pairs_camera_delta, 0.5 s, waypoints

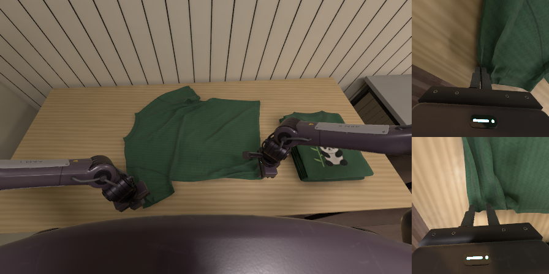R 231 147 740, -1 52 85, -1 -85 52, 26. L -259 257 688, 0 52 85, 83 -48 29, 2. Base. Head 0 58. Camera 735, 0 -53 -85

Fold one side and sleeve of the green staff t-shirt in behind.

R: position x=+0 y=-2 z=+2 rotation rx=+0.1 ry=+0.0 rz=+0.0 grip=+14 | L: position x=+0 y=+0 z=+1 rotation rx=-0.1 ry=+0.0 rz=+0.0 grip=-1 | base forward=+0 left=+0 turn_left=+0.0 | head pan=-0.1 tilt=-0.1
